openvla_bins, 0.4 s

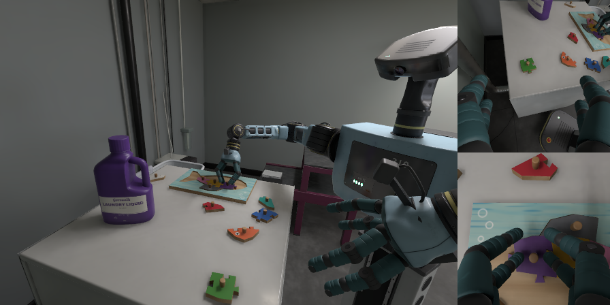R -9 121 923, -18 97 -18, -95 -12 29, 25, tips 19 -21 131, 19 21 131, -19 21 131, -19 -21 131. L 161 136 328, -63 44 64, 53 -36 77, 112, tips 19 66 131, 19 -66 131, -19 -66 131, -19 66 131. Base. Camera 464, 2 -95 -33

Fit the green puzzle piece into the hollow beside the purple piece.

129 112 107 126 123 127 58 128 128 128 128 128 128 128 128 128 128 128 128 128 128 128 128 128 128 255 128 128 128 128 128 128 128 128 128 128 128 128 128 128 128
